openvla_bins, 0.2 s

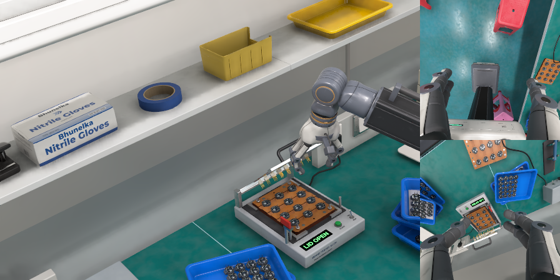R 252 59 1592, -4 72 69, -98 12 -19, 58, tips 0 -43 146, 12 32 147, -12 32 147. L 437 368 1019, 12 84 53, -59 -37 72, 126, tips 0 75 145, 12 -74 147, -12 -74 147. Camera 1350, -11 -84 -53

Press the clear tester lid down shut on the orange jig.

124 117 154 130 179 189 85 128 134 128 128 127 128 128 127 128 128 128 128 128 128 128 255 128 128 128 128 128 128 128 128 128
